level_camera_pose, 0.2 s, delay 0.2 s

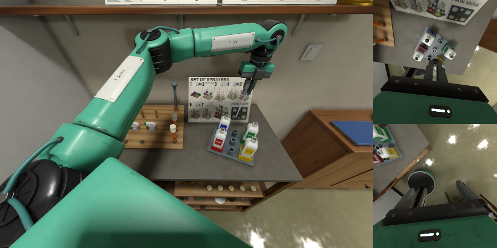R 512 195 88, 0 100 0, 87 0 -49, 110. L 266 297 485, -1 100 -1, 100 1 -1, 9. Base. Head 29 46. Camera 1487, 0 72 70, 100 0 0
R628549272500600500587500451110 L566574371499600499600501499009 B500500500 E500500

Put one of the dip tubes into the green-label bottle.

L583575365500600500600500499000
